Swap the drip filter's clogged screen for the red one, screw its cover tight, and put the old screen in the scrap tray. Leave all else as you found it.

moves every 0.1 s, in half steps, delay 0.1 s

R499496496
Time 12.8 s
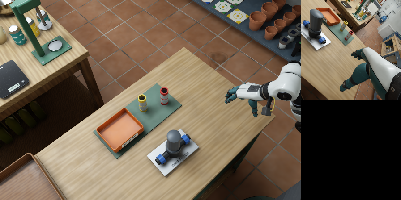C558 R576738388500600500418500557096t515488623i521606624m504606625r487607622l472604602e646750374

R499490496
R502474498e505478503
R502458498e506460501
R502448498e508448499
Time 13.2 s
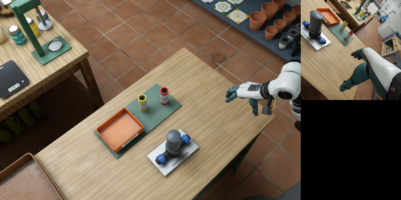C558 R576733388500600500418500557096t515488623i521606624m504606625r487607622l472604602e645746374

R499456496e509454494
R499470496e509466494
hold
hold
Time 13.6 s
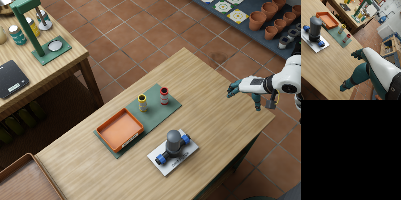C558 R576727388500600500418500557096t515488623i521606624m504606625r487607622l472604602e646739373

hold
hold
hold
hold
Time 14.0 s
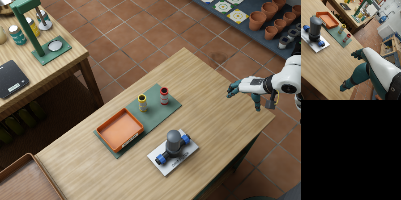C558 R576728388500600500418500557096t515488623i521606624m504606625r487607622l472604602e646740373

B501502505
B504506515
B508511529
B512516543
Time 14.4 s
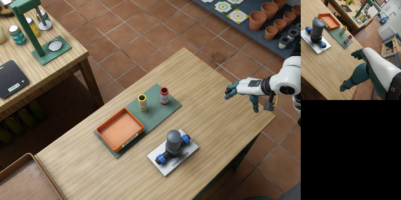C558 R570727383500600500416500554096t515488623i521606624m504606625r487607622l472604602e639740371

B515521555
B517525564
B518528571
B518529574
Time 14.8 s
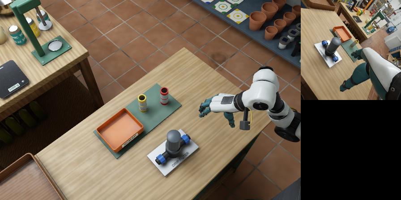C558 R541728362500600500407500537096t515488623i521606624m504606625r487607622l472604602e612740363

B519529576
B519528574
B517527569
B516524562
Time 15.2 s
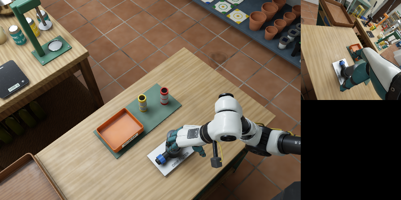C558 R513728331500600500401500516096t515488623i521606624m504606625r487607622l472604602e583740348

B514520552
B511515540
B507510526
B503505513
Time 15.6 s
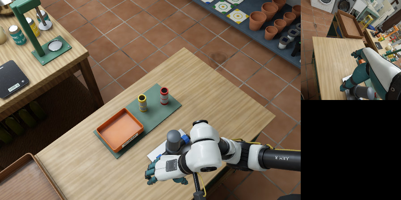C558 R500727310500600500400500504096t515488623i521606624m504606625r487607622l472604602e568740337

hold
hold
hold
hold
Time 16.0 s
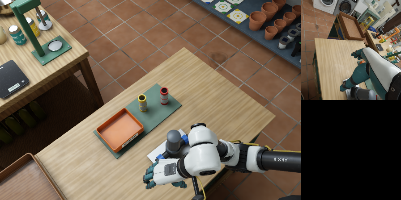C558 R501727310500600500400500503096t515488623i521606624m504606625r487607622l472604602e567740336

hold
hold
hold
hold
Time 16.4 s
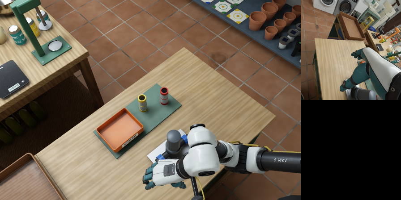C558 R500727309500600500400500503096t515488623i521606624m504606625r487607622l472604602e567740335

R496496501488504502500t500503501i500497501m500496500r500497500l500498501
R488494502476508504500t500512501i500488501m500488500r500488500l500491505
R481490507461512507500m500488500r500488500l500492504
R481484509448516505500t500509500i500492500m500495500r500494500l500495502
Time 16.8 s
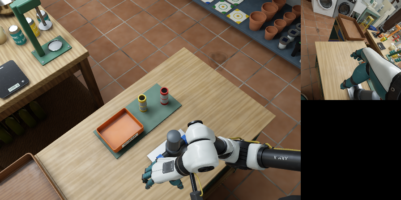C558 R498727310497599486400498508082t515498625i521595626m504596625r488596622l472597606e569738342

R486476511440520503500t500508501i500497500m500498500r500495500l501495502
R490470510435522500500t500503500i500497500m500496500r500496500l500498501
R492466510432524496500t500510500i500495500m500497500
R494464511428526493500t500499499i500499500m500497500
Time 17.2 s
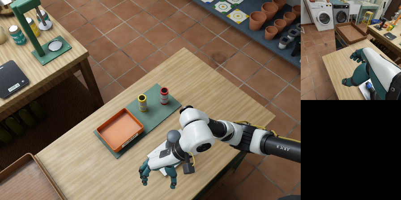C558 R495721311493584446402505521070t515506625i521590626m504592625r488591622l473592608e576733356

R494464511427528489500t500506500i500496500m500497500
R496464513424530485500t500496500i500501500m500499500
R497464515424530483500
R497466517422530482500
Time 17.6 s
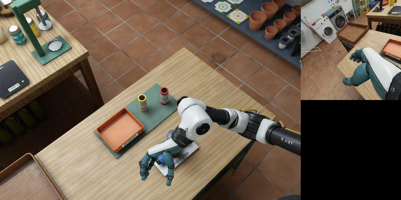C558 R493713312485549414410529532069t515505625i521589626m504590625r488591622l472592608e584730364

R495468519421530480500
R497470519421530478500t500499500
R498472521419528478500
R500472520417528478500
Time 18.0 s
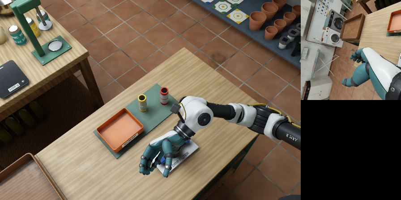C558 R492706316470501405422558525072t515504625i521590626m504591625r488591622l472592608e594730369

R502472522417526478500
R506470521417526478500
R509468525415524479500
R511464526411522479500
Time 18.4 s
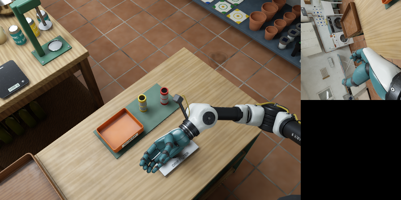C558 R492699322451457424435576499072t515504625i521590626m504591625r488591622l472592608e603731371

R514462530409520480500
R516460530407518480500
R518458533405518480500
R519458535403516481500
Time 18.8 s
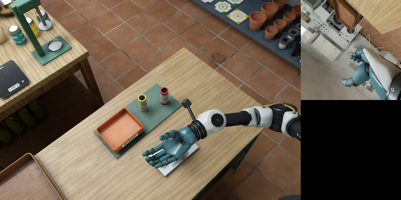C558 R494690331435431469444571458072t515504625i521590626m504591625r488591622l472592608e611732372

R519462539401516481500
R519466539401514481500
R517474540399514482500
R517482538399512480500
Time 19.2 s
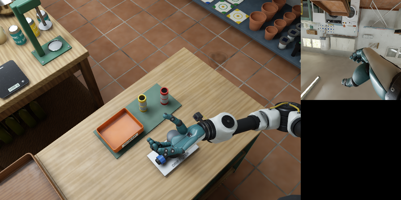C558 R498685342425438522446538425072t515504625i521590626m504591625r488591622l472592608e616732372

R517494536401514479500e501522482
R516504532403514479500
R515516528405514479500
R512522524407516478500
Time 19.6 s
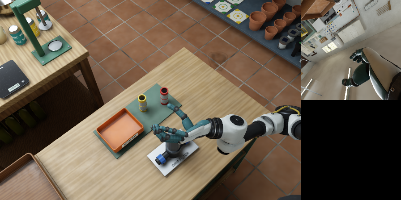C558 R501687351422478558442493419072t515504625i521590626m504591625r488591622l472592608e616734369

R512532524408518476500
R512540522413522477500
R512546522417526476500
R510552523419530478500
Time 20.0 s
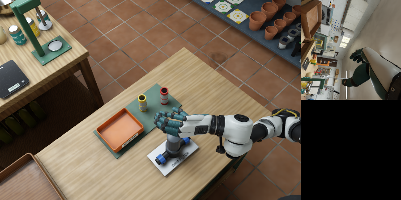C558 R504698357431530566428460443072t515504625i521590626m504591625r488591622l472592608e611738366

R509554525423534477500
R507560527425540479500
R507564527425544479500
R506568523427548479500
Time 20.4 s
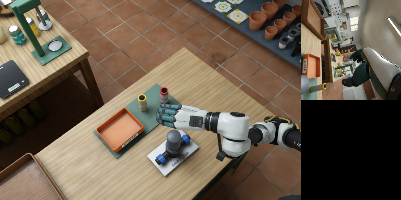C558 R506712362454571553412453487072t515504625i521590626m504591625r488591622l472592608e604742361

R506570521431552478500
R503572516433556478500
R503572508435560475500
R504570499440560474500
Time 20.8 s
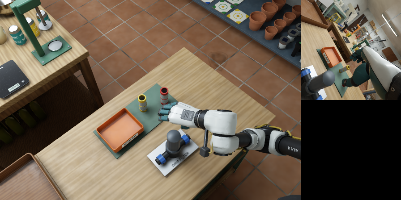C558 R508727365483595525412474539072t515504625i521590626m504591625r488591622l472592608e593745353

R504558489451552476500
R503542485462540480500
R504522487477524488500
hold
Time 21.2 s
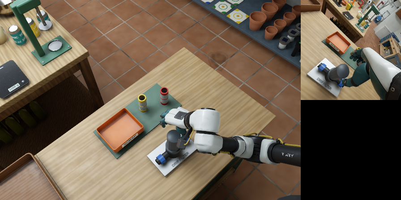C558 R510737362500600500425500567072t515504625i521590626m504591625r488591622l472592608e584746346

hold
hold
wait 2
R501494496
hold
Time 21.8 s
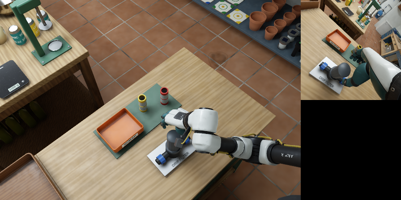C558 R510737362500600499426501567072t515504625i521590626m504591625r488591622l472592608e584746345

R501494496
hold
hold
R499512496500514500500
R497528494500530500500
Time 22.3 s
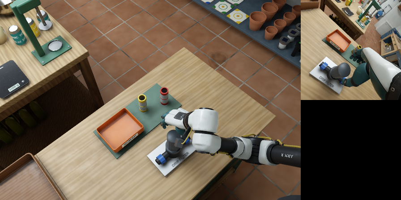C558 R510737362500600500426500567072t515504625i521590626m504591625r488591622l472592608e583746344

R497538492500540500500
R499538494502540500500
R501538496502540500500
R502538498502538500500
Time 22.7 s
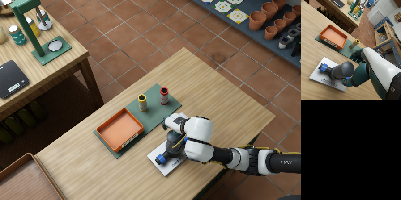C558 R509745361500600499446500584072t515504625i521590626m504591625r488591622l472592608e581750332

R500538500500540500500
R500538500500540500500t500504500i500496500m500495500r500495500l500496501
R502536498500540500500
R502534498502536500500i500496500
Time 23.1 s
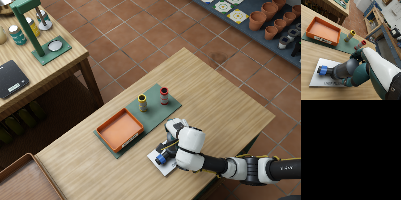C558 R509753362500600499471501596068t515505625i521588626m504588625r488588622l472589609e580752325

R502522498502524500500t500503500i500499500m500499500
Rt500510500i500495500m500498500
Rt500502500i500499500m500499500
Rt500507500i500495500m500496500r500493500l500493500
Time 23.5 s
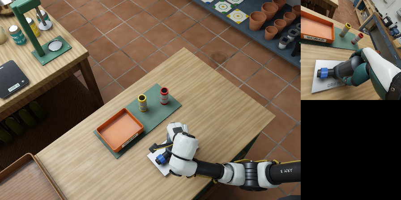C558 R509757361500600500484500599057t515512625i521583626m504585625r488586622l472588609e579752323

Rt500507500i500491500m500490500r500489500l500489500
Rt500510500i500488500m500488500r500488500l500489500
Rt500499500i500499500m500495500r500493500l500495500
Rt501513498i500495499m500499499r500499500l501500500
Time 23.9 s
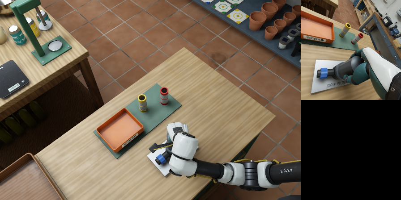C558 R509757362500600500484500599049t515515625i521579626m504579626r488575622l472576609e579752323

Rt502526494i499489498m500496498l500502500
Rt503534491i499483497m500492498r500502500
Rt502531491m500491498
Rt503532490i499479496m501488497r500498500l500497500
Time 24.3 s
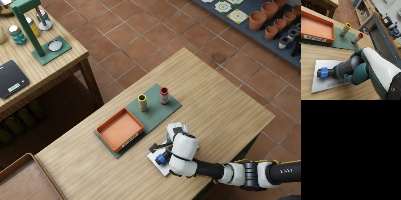C558 R509757361500600500484500599047t515518624i521580626m503580625r488574622l472576609e579752323

Rt503532491
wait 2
R502496500500474500500
R502496498500444500500
R502496500500414500500
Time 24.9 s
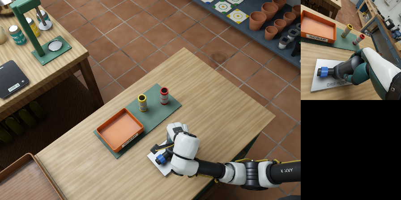C558 R509757361500600500468500595046t519518625i520579625m503579625r488573622l472575609e583753325

R502496500500396502500t497532490m501490498
R502496500500388502500
R502494498500388502500t491532490i501482497
R502496498500392500500
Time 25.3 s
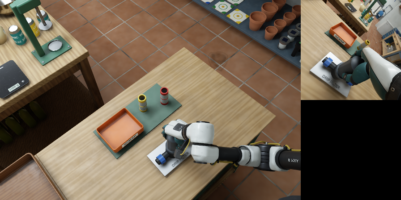C558 R509757361500600500414500551045t520518625i520578625m504578625r488573622l472575609e600749349

R502496500498394500500
R502496500498398500500t495531491i500484497
R502496502498402500500
R500496502500406500500t496529492i499484497
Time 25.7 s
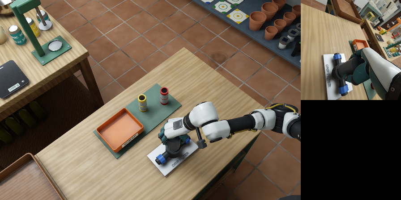C558 R510757361501600500401501484046t515518624i522578625m504580625r488573622l472575609e611727375

R499496504500408500500t498528492
R499496504500408500500
R497496505498404500500i499485497
R497496505498394500500
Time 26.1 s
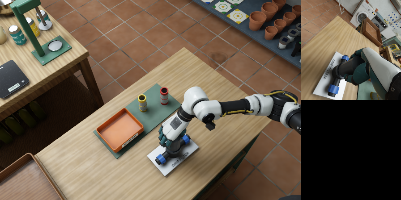C558 R511757362501600500429501429046t515518624i521578625m504580625r488573622l472575609e603723377

R496496503500396500500
R496496501500410500500
R496496499500434500500t498516497i500491499m500494499
Rt500502500i500499500m500499500
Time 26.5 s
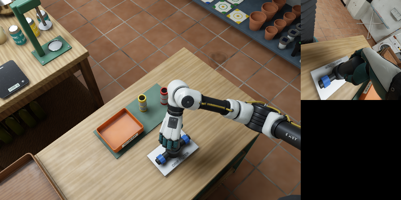C558 R511757362500600500482500402046t516518624i522578625m504580625r488573622l472575609e585728367

R495496497502494500500t500498500i500502500m500502500r500502500l500502500
R498496498500508500500t499497500i500504500m500504500r500505500l500505500
R500496498500520500500t498491499i499507500m500508500r500511500l500508500
R502496498500542500500t498492499i499507500m500504500l501507500
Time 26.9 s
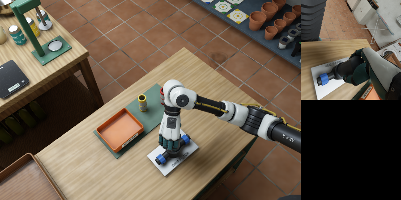C558 R510757362500600500481500402056t516513624i522583625m504585625r487579622l472580610e585728367

R501498496500566500500t499495500i499502500m500499500l500505500
R503498495500586500500t500500501i500498500l500504500
R503496495500596500500
R501496496500596500500
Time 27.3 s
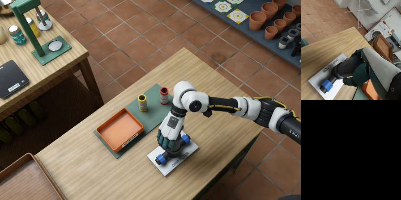C558 R510757362501600500433501425061t515509625i521585625m504584625r488584622l472586610e601724376

R499496494500592502500t500501500
R499498494500592502500
R497498494500592502500
R497498494500594500500
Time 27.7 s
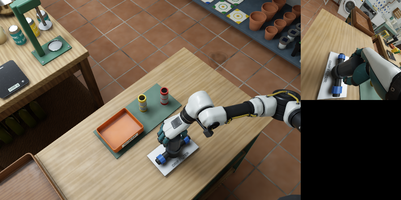C558 R510757362500600500402500479059t515510625i521584625m504584625r488584622l472587610e611724377

R497498496500598500500
R498498498500602500500
R498498498502604500500
R497498496502606498500
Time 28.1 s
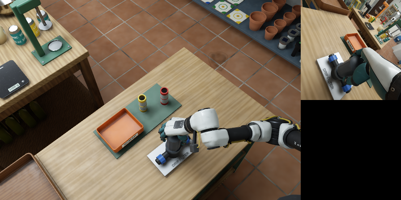C558 R509757362499600499411499545059t515510625i521584625m504584625r488584622l472587610e603747354

R499500496502608498500
R499500496501608496500
R499500496501598496500
R499498496500580498500t500503500i500496500m500495500r500495500l500496500
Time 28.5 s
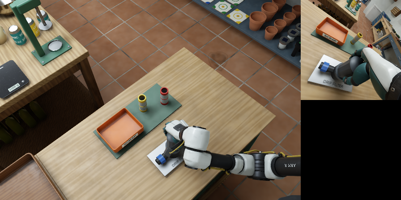C558 R509757362499600500462500592059t515510625i521584625m504584625r488584622l472587610e584753328

R501498496500550498500t500511500i500488500m500488500r500488500l500489500
R501498496500524498500
Rt500504499i500500499m500500499r500497500l500497499
Rt502516497i499495499m500498498
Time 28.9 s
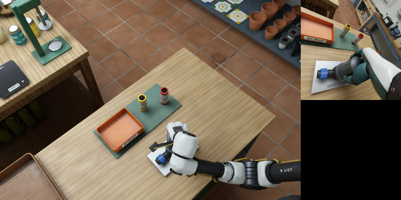C558 R509757362499600500484500599050t514513625i521578626m504578626r488574622l473576609e579752324

Rt503529494i499488498m500494498
R502496498t503531493i499485498m500491498
Rt503532492i500481497m500487498r500498500l500498500
R502496500500488500500i500480496m500486497r500496500l500495500
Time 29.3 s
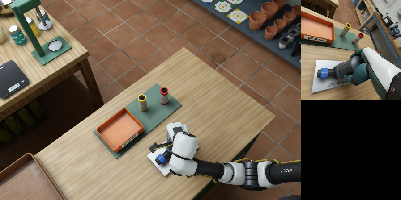C558 R509757362500600500484500599047t515517624i521579625m504579625r487575622l473578609e579752323

R502496500500464500500t503532491
R502496498500434500500
R504496497500408500500
R504496499500394502500
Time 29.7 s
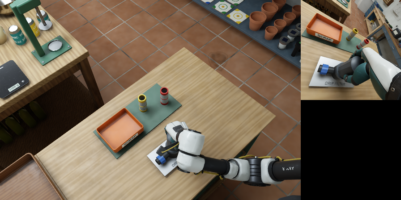C558 R509757362500600499448501585047t516516625i521578625m504578625r488572622l472573609e588754331

R502496500500392502500
R502496498500394500500
R502496498500396500500i499482497m501489498
R504496497500396500500t500532492m501490498
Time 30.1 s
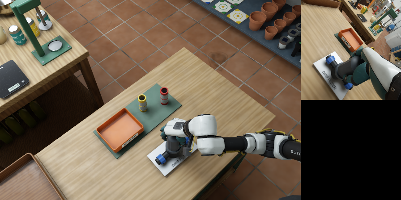C558 R510757362501600500404501529047t517516625i521578625m504578625r487572622l472573609e605743360

R504496497498400500500
R502496498498404500500t499530492m500489497
R502496498498408500500
R500496500498408500500t499528493i499482497
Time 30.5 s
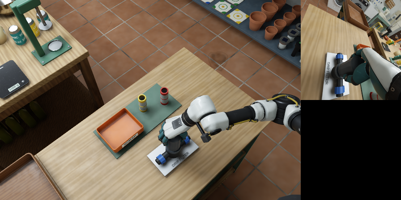C558 R510757362501600501406501465047t516517624i521579625m504579626r487572622l472573609e610722378

R500496502498406500500m501488497
R500496502498400500500
R500496502500394500500
R500496500500398500500
